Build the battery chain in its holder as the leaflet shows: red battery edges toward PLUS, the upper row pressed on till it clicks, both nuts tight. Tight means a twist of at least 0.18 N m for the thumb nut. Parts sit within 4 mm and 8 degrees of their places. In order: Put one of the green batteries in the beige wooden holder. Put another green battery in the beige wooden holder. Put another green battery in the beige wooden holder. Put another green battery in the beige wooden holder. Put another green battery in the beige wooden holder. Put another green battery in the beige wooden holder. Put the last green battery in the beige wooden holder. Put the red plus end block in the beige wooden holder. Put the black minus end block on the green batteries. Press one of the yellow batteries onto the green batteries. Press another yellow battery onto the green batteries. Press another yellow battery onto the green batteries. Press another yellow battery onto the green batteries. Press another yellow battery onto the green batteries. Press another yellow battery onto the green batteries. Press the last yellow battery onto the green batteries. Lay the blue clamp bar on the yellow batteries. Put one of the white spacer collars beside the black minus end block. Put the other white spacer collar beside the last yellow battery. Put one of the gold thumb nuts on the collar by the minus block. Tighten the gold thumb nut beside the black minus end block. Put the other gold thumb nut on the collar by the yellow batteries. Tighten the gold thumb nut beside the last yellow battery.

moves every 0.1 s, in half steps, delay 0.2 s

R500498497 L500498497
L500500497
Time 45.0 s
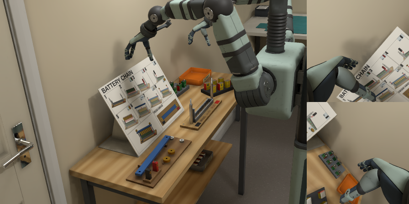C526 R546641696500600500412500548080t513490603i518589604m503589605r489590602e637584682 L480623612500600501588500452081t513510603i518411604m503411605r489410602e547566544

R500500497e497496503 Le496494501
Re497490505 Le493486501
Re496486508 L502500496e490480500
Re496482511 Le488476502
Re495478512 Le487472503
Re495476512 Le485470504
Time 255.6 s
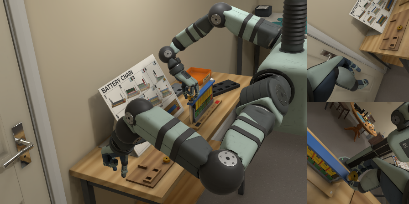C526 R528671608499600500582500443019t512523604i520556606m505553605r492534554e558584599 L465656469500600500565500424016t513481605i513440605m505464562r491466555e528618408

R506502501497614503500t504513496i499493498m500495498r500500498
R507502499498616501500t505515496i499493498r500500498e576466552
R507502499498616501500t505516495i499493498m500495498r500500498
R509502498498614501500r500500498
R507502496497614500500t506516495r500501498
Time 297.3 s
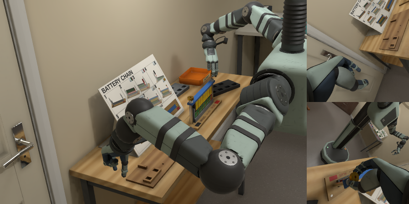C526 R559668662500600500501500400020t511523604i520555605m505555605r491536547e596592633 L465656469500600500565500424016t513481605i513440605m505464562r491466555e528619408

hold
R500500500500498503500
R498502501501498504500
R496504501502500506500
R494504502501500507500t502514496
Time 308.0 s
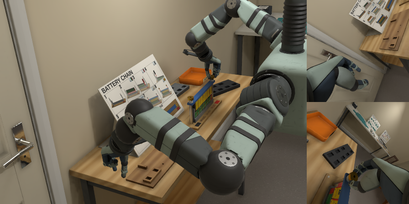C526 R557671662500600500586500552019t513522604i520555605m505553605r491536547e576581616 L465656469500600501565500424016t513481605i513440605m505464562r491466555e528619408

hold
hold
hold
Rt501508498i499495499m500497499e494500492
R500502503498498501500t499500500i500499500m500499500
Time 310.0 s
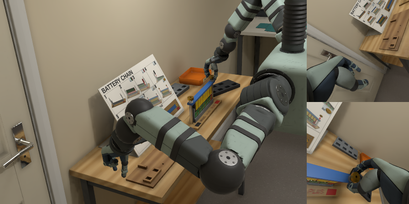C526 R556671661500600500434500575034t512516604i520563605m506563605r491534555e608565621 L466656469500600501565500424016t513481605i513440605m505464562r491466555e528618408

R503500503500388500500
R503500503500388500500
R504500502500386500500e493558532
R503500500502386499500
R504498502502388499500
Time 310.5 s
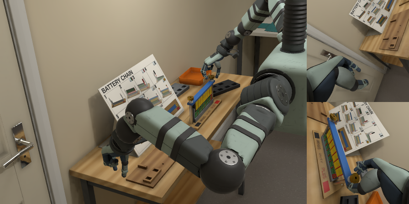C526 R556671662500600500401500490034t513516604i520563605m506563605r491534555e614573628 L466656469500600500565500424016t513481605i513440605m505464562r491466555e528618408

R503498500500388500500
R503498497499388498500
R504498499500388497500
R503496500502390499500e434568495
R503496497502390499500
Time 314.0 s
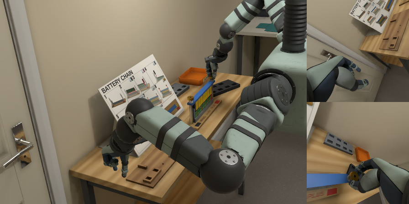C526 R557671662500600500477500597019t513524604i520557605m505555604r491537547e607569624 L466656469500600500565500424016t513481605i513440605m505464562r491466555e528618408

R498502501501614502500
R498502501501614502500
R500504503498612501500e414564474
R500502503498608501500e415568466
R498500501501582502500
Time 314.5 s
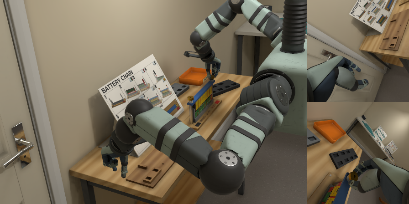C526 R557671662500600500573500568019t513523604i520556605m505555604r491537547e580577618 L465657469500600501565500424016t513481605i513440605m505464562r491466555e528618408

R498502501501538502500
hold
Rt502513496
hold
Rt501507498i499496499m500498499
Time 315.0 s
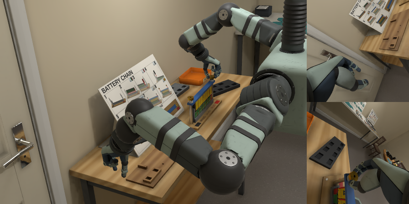C526 R556672662500600500596500527019t513524604i520557605m505555604r491537547e568588614 L466656469500600501565500424016t513481605i513440605m505464562r491466555e528618408

R501502502500498500500t501500500i500499500m500499500
Rt500499500i500501500m500501500
R501500502500496500500
R501502502500484500500t500499500i500501500m500501500
R503502500500464500500i500501500m500501500
R506500501500436500500t501496500i500504500m500504500
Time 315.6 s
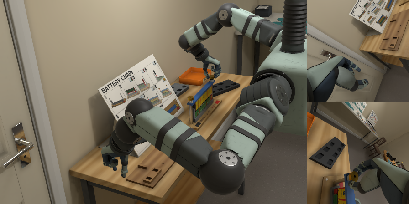C526 R556672662500600500595500530023t513522604i520558605m505556605r491537547e568587614 L465656469500600501565500424016t513481605i513440605m505464562r491466555e528618408

R504498502500408500500m500505500e546432499
R503498500500392500500i500502500
R503500497500388500500t500498500r500499503
R503502497500390500500r500499504
R503502500500392500500r500499504
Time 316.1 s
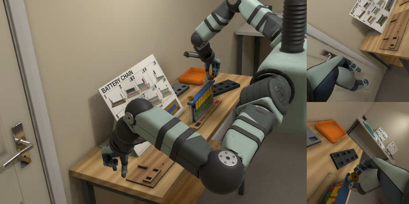C526 R556672662500600500556500583031t513518604i520562605m505561605r491537547e578573614 L465656469500600501565500424016t513481605i513440605m505464562r491466555e528618408

R504500502500396500500t499499500r500499504
R504500502500400500500i500501500r500499504
R504500502500400500500r500499504
R504502502500400500500t500499501
R503500503498398501500e569532531
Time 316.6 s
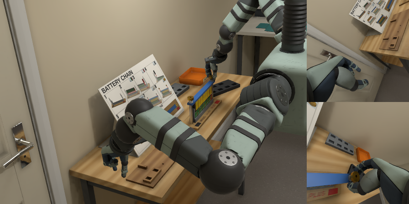C526 R556672661500600500458501591032t513517604i520562605m505562605r491535553e602565620 L465656469500600501565500424016t513481605i513440605m505464562r491466555e528618408

R503500503500392500500m500501500
R503500503501388502500
R503500503500388500500
R504498502500388500500
R503498500500388500500
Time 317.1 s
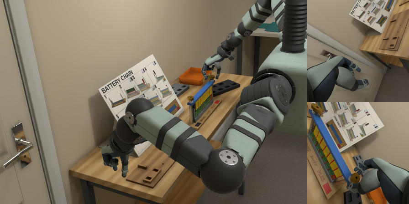C526 R556671662500600500401500513034t513516605i520563605m505563605r491534555e617573628 L466656469500600500565500424016t513481605i513440605m505464562r491466555e528618408

R503498500502388499500
R503498500502388499500
R502498499500388500500
R503498497500388497500
R504496499500388497500e431564492
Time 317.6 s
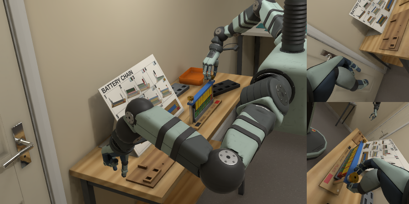C526 R556671662499600500451500413034t513516605i520563605m505563605r491534555e602595635 L465656469500600500565500424016t513481605i513440605m505464562r491466555e528618408

R503496497502388499500
R501496494502388499500t500502500i500499500m500499500e429530473
R500496497502388499500t500506500i500495500m500496500e431506469
R502496499502394499500t500509500i500492500m500493500
R502496499500426497500t500505500i500492500m500490500
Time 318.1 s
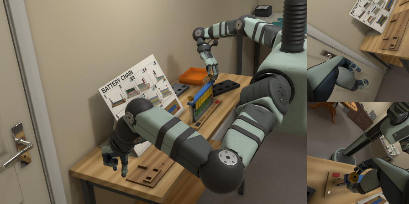C526 R556671662499600500545500411034t513516605i520563605m505563605r491534555e588605632 L465656469500600500565500424016t513481605i513440605m505464562r491466555e528619408

R503498497500462497500m500496500
Ri500498499m500501500
R503500500501502502500t500508498i499496499m500500499r500500499
R503500500498524501500t501514496i499494498m500496498r500500497
R503500500498546501500t501512497
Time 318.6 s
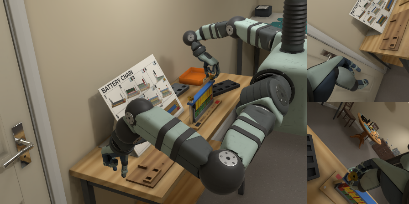C526 R556671662500600500587500451022t513522605i520557606m505556605r491534555e579605627 L466656469500600501565500424016t513481605i513440605m505464562r491466555e528618408

R504500499501576502500i499493498r500500498
R506500498501602502500r500500498
R504500499498612501500t503512497m500496499r500500498
R504500499498614501500t503514496i499493499m500495499r500500498
R506502498498616501500t504515495i499492498m500495498r500501498
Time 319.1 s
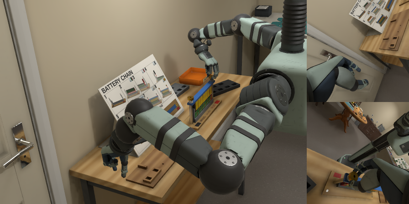C526 R556671662500600500538500407020t511523605i520556605m505555604r491534551e590602632 L465656469500600500565500424016t513481605i513440605m505464562r491466555e528619408

R505502496498616501500r500501498
R505502496498616501500t504516495r500501498
R506504495498614501500m500496499r500501498
R505504493498614501500
R503504495498616501500
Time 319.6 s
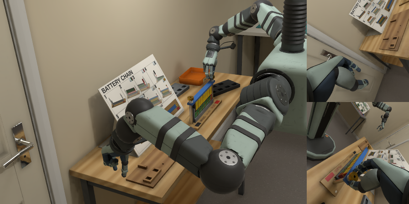C526 R556671663500600500435500424019t511523604i520555605m505554604r491535548e611586634 L466656469500600500565500424016t513481605i513440605m505464562r491466555e528618408

R502504493497616500500t506516495
R502506493497616500500
R502506493499616498500e520472484
R502504493499614498500t507516495
R502504493500606500500
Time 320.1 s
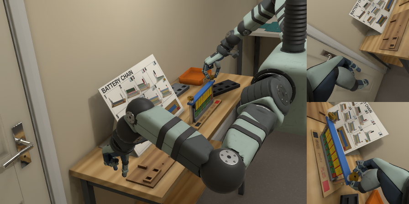C526 R557671663500600500403500525019t510523604i520555605m505555604r491536547e624574628 L466656469500600500565500424016t513481605i513440605m505464562r491466555e528618408

R501504494500600500500
R499504496500596500500
R499502496500596500500
R497502497500598500500
R499502498501604502500
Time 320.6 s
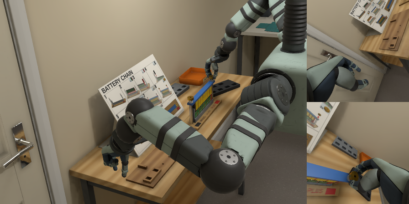C526 R557671662500600499458501591019t512524604i521556605m505555605r491536547e610569625 L466656469500600500565500424016t513481605i513440605m505464562r491466555e528618408

R497502500501612502500
R498502501500616500500
R498502501500616500500
R501502502501612502500e419566476
R503502503501602502500e426568470
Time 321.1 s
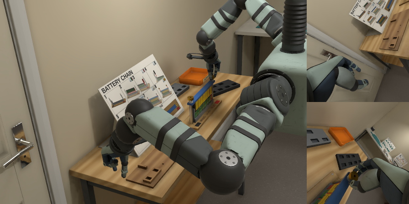C526 R557672662500600500555500584019t513524604i521557605m505555605r491536547e582575618 L465657469500600501565500424016t513481605i513440605m505464562r491466555e528618408

R500500503500564503500
hold
R503500503500504500500t504514496i498490497m500494498
hold
hold
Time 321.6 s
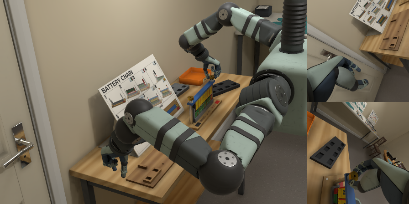C526 R556672662499600500596501527019t513524604i521557605m505555605r491536547e568588614 L465656469500600501565500424016t513481605i513440605m505464562r491466555e528618408

R501500502501498502500t503512497i499493498m500497498
R503500503501496502500t501505499i500497499m500499499
Rt500499500i501500500m500501500e494496492
R501500504500494500500i500501500
R500502503500476500500m500501500
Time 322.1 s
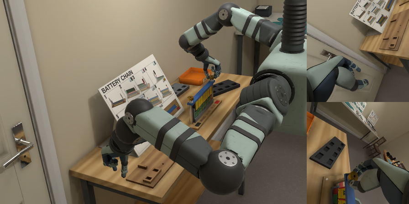C526 R556672662500600500596500528020t514523604i520557605m505554604r491536547e568588614 L465656469500600501565500424016t513481605i513440605m505464562r491466555e528618408

R501502502500452500500t501500500i499501500m500501500
R503500500500426500500t500498500i500503500m500502500
R503500500500406500500t500494500i500506500m500506500r500499502
R502500499500398500500t499494500i500504500m501507500r500499504
R503500500500398500500t499496500m501504500r500499504
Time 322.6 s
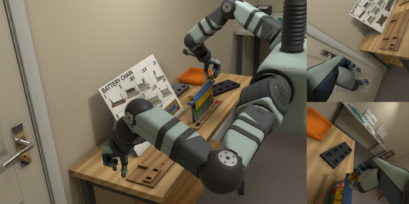C526 R556672662500600500580500559024t514521604i520559605m505557605r491536547e572579613 L465657469500600500565500424016t513481605i513440605m505464562r491466555e528618408

R503500500500396500500t499499500r500499505
R503500500500396500500
R504500502501398502500r500499503
R504500502501402502500
R504500502500402500500
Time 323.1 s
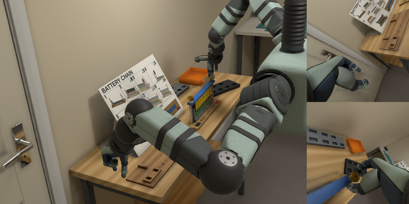C526 R556672662500600499494501600034t513516604i520563605m506563605r491534554e591566616 L465656469500600501565500424016t513481605i513440605m505464562r491466555e528618408

R504500502500400500500
R503500503500398500500
R503500503500396500500
R503500503500396500500
R503500500500396500500
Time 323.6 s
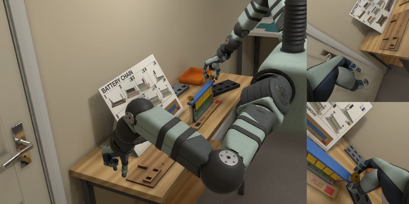C526 R556672662500600500415500553034t513516604i520563605m506563605r491534555e614568624 L466656469500600501565500424016t513481605i513440605m505464562r491466555e528618408

R503500500500396500500e486554530
R503498500500396500500
R504498502501396502500
R503498500502396499500i500499500
R503498497502396499500t500504500i500496500m500496500
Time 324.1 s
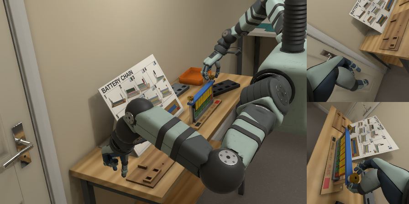C526 R556671662500600500410500457034t513516604i520563605m506563605r491534555e612581632 L466656469500600500565500424016t513481605i513440605m505464562r491466555e528618408

R503496497500398500500t500508500i500492500m500493500
R503498497499428498500t500510500i500490500m500490500
R503498497500464497500t500504500i500495500m500496500
R503498497502486499500t500501500i499499500m500501500
R503498497500498500500t500507498i499497499m499498499
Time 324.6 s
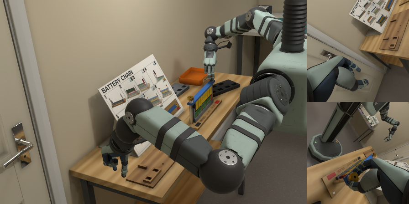C526 R556672662499600499482499402022t513521605i520556606m506556605r491534555e599600635 L465656469500600500565500424016t513481605i513440605m505464562r491466555e528618408

R502498499500518500500t500512496i499495498m499496498r500500498
R502500499500542500500t500507498i500497499m500497499
R502500499498568501500t500508498i499496499m500497499r500500497
R500498497498592501500t500509498m500496499
R502500496500604500500t501510498i499495499r500500498e546420483
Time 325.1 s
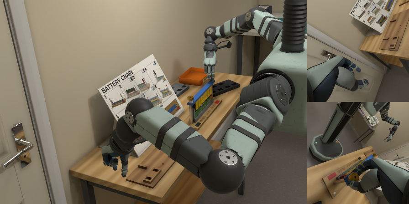C526 R556672662500600500470500405021t513522604i520555605m505556605r491534554e601598635 L466656469500600500565500424016t513481605i513440605m505464562r491466555e528618408

R502500499500606500500t501512497m500495499r500500498
R502500499500606500500t502514496i499495498m500495498r500500498
R502502499501606502500t502515496i499494498m500494498r500501498
R502502499501606502500r500501498
R502500499500606500500
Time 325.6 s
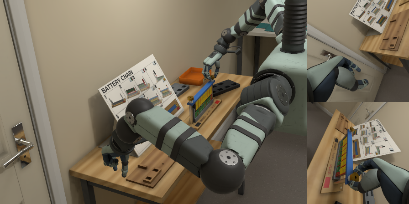C526 R556671662500600499405500470020t512522604i520555605m505556605r491534550e613579630 L466656469500600500565500424016t513481605i513440605m505464562r491466555e528618408

R502502499500606500500r500501498
R502502499500606500500
R502500499500602500500
R502500499500598500500t503513496i499493498m499492497r500501499
R502500499500598500500
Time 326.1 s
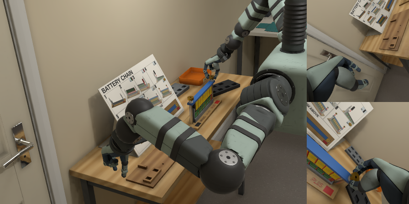C526 R556672662500600500425500566020t512524604i520555605m505557605r491535547e611567623 L466656469500600500565500424016t513481605i513440605m505464562r491466555e528618408

R502500499498600501500
R502500499498604501500t500510498m500493498
R503500500500606500500t500511497
R503500500500606500500t500510497
R503500500500606500500t500512496
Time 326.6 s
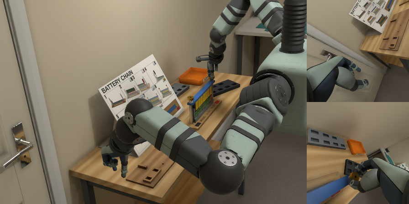C526 R556672662499600499510501599020t514524604i520556605m505557605r491536546e587567614 L465656469500600500565500424016t513481605i513440605m505464562r491466555e528618408

R503500500500606500500t500513496m500493497
R504498499498606501500
R503498497498582501500
R503500497500538500500
R503498497500508500500t500511497i499494499m500494498
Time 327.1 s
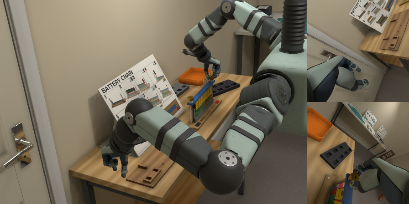C526 R556672662500600500590500543020t513523604i520555605m505556605r491536546e569583613 L465656469500600500565500424016t513481605i513440605m505464562r491466555e528619408

Rt500512497m500493498
Rt500513496i499493498
Rt500507499i499496499m500496499
R503498497t501500500i500500499m500500499
R502498496498496501500t500499500i500501500m500501500
Ri500501500
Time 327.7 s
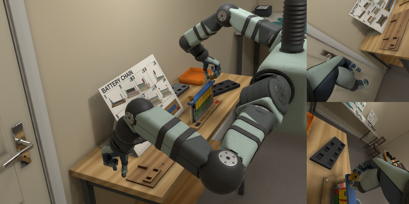C526 R556672662500600500596500526020t513523604i520555605m505557605r491536546e567588612 L465656469500600500565500424016t513481605i513440605m505464562r491466555e528619408

R504498499500484500500t499499500m500501500
R504498499500464500500t500499500i499501500
R502498499500442500500t500495500i499504500m500504500
R503500500500418500500i500505500m500503500
R503500500500404500500i500503500
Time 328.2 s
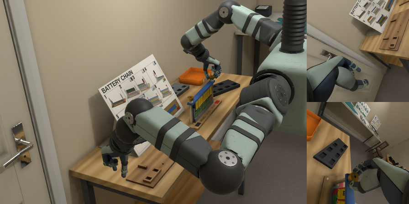C526 R556672662500600500592500540024t513521604i521558605m505559605r491536546e569584613 L465657469500600500565500424016t513481605i513440605m505464562r491466555e528619408

R503500500500402500500r500499504
R503500500501400502500r500499505
R503500500501400502500m500501500r500500505e575464522
R503500500500402500500r500499504
R503500500500400500500r500499504
